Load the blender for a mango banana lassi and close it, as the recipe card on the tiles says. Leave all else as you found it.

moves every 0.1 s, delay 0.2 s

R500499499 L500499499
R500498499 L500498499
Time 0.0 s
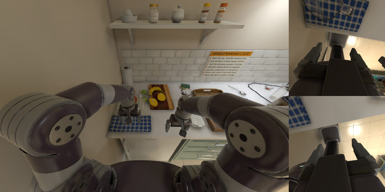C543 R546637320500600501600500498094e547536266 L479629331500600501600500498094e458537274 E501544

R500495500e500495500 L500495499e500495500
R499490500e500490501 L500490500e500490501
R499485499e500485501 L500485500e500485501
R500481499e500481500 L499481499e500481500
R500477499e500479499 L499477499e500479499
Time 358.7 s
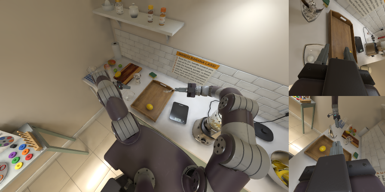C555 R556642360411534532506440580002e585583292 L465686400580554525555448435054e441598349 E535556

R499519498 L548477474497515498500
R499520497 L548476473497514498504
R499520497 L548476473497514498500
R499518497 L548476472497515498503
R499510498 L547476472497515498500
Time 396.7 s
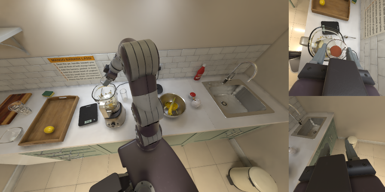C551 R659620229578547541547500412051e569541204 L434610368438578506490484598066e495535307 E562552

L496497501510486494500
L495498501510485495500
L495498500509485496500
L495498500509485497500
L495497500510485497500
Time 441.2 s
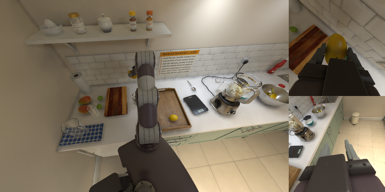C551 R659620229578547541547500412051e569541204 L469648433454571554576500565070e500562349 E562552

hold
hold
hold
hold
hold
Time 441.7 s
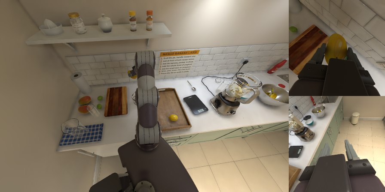C551 R659620229578547541547500412051e569541204 L469648433454571554576500565070e500562349 E562552

hold
hold
hold
B501500500
B504498500
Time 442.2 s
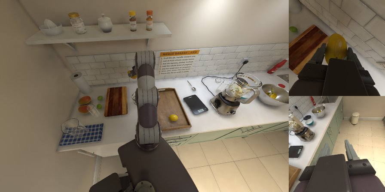C551 R659620229578547541547500412051e569541204 L469648433454571554576500565070e500562349 E562552

B508497500
B512495500
B516494500
B520492500
B524491500
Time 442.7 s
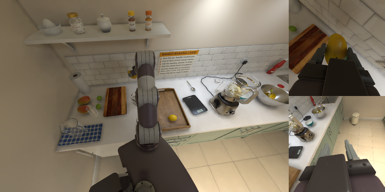C551 R660619229578546541547500412051e570541204 L469648433454571554576500565070e501562349 E562552

B528490500
B531488500
B534487500
B538486500
B542484500
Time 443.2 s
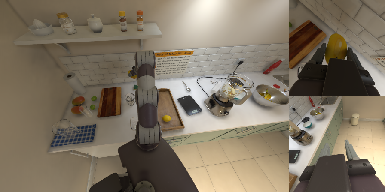C551 R660619229578547541547500412051e570541204 L469648433454571554576500565070e501562349 E562552

B544483500
B546482500
B550481500
B553480500
B556479500
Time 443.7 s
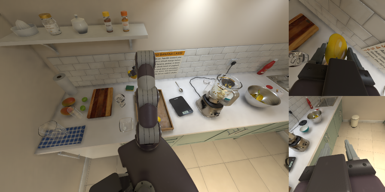C551 R660619229578547541547500412051e570541204 L469648433454571554576500565070e501562349 E562552

B557478500
B560477500
B562476500
B564476500
B565475500
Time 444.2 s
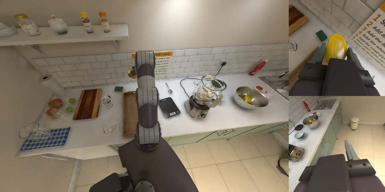C551 R660619229578547541547500412051e570541204 L469648433454571554576500565070e501562349 E562552

B566474500
B567474500
B568474500
B569474500
B569474500
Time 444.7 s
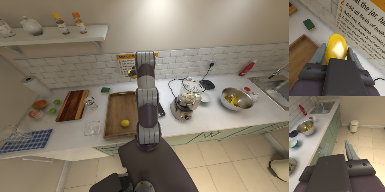C551 R659620229578547541547500412051e569541204 L469648433454571554576500565070e500562349 E562552

B570473500
B571473500
L501498498 B570474500
B569474500
B569473500
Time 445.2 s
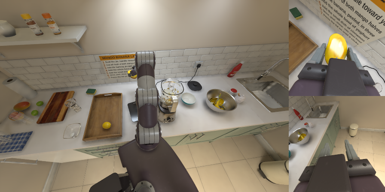C551 R659620229578547541547500412051e569541204 L469648433454571554576500565070e500562349 E562552

B567474500
B566475500
B565475500
B565475501
B562477501
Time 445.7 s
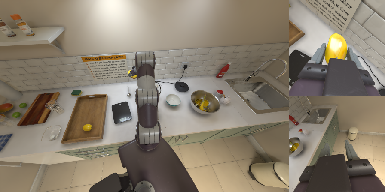C551 R659620229578547541547500412051e569541204 L469648433454571554576500565070e500562349 E562552

B560477500
B558478500
B556479500
B554479500
B551480500
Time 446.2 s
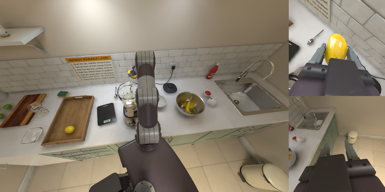C551 R659620229578547541547500412051e572541204 L469648433454571554576500565070e503562349 E562552

B548482500
B545483500
B542484500
B539485500
B536486500
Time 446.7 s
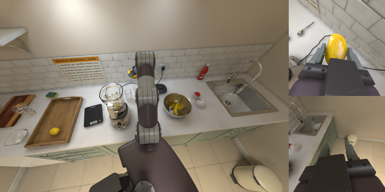C551 R659620229578547541547500412051e568541204 L469648433454571554576500565070e500562349 E562552

B532488500
B528489500
B525490500
B521492500
B517494500
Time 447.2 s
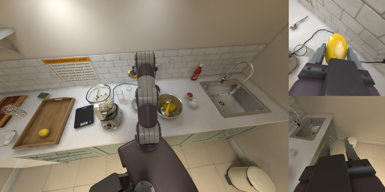C551 R659620229578547541547500412051e568541204 L468648433454571554576500565070e499562349 E562552

B513495500
B509496500
B505498500
hold
hold
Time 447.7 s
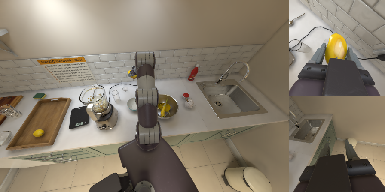C551 R659620229578547541547500412051e568541203 L468648433454571554576500565070e500562349 E562552

hold
hold
hold
hold
hold
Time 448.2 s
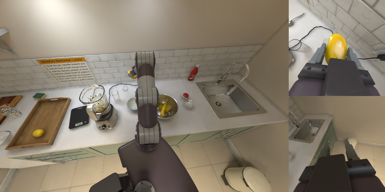C551 R660619229578547541547500412051e569541204 L469649433454571554576500565070e500562349 E562552

hold
hold
hold
hold
hold
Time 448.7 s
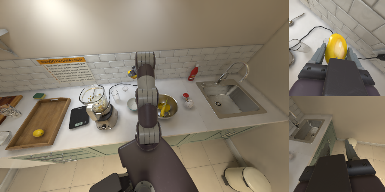C551 R659620229578547541547500412051e569541204 L469648433454571554576500565070e500562349 E562552

hold
hold
hold
hold
hold
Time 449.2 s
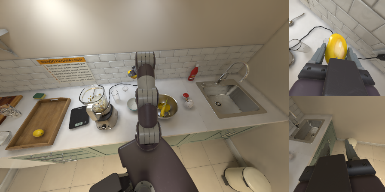C551 R659620229578547541547500412051e569541204 L469648433454571554576500565070e500562349 E562552

hold
hold
hold
hold
hold
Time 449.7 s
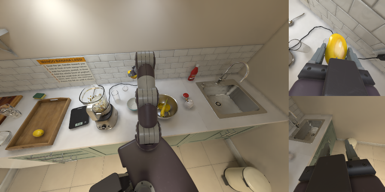C551 R659620229578547541547500412051e569541204 L469648433454571554576500565070e500562349 E562552

hold
hold
hold
hold
hold
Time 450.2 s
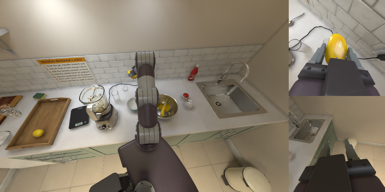C551 R659620229578547541547500412051e569541204 L469648433454571554576500565070e500562349 E562552

hold
hold
hold
hold
hold
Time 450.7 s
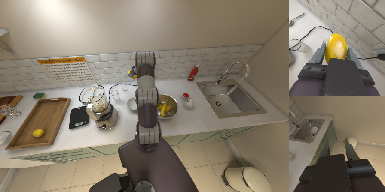C551 R659620229578547541547500412051e569541204 L469649433454571554576500565070e500562349 E562552

hold
hold
hold
hold
hold
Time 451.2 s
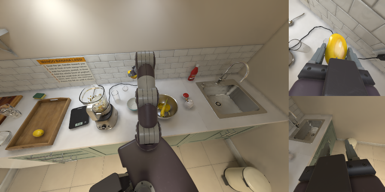C551 R659620229578547541547500412051e569541204 L469648433454571554576500565070e500562349 E562552

hold
hold
hold
hold
hold
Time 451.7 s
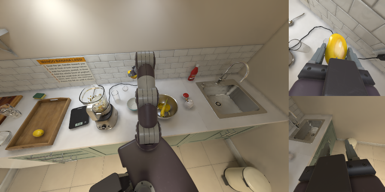C551 R659620229578547541547500412051e569541204 L469648433454571554576500565070e500562349 E562552

hold
hold
hold
hold
hold
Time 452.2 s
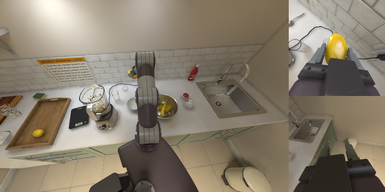C551 R659620229578547541547500412051e569541204 L469648433454571554576500565070e500562349 E562552

hold
hold
hold
hold
hold
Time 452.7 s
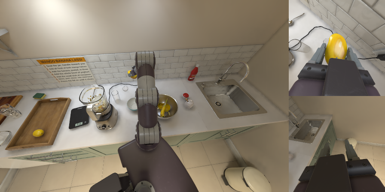C551 R659620229578547541547500412051e569541204 L469649433454571554576500565070e500562349 E562552

hold
hold
hold
hold
hold
